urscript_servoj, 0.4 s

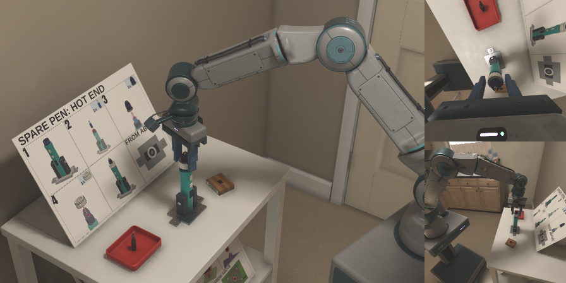R joints -19 39 22 79 -16 64 133, 553 325 166, 1 0 -100, 100 1 1, 43. Torso joints 483. Camera -437 1085 1151, 61 -52 -60, -65 -76 0
servoj([-0.3402, 0.6812, 0.3897, 1.3864, -0.2746, 1.1248, 2.3261])
rq_move(155)
set_torso([0.483])

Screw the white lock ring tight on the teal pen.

servoj([-0.2067, 0.7250, 0.6134, 1.3919, -0.4344, 1.1533, 1.4718])
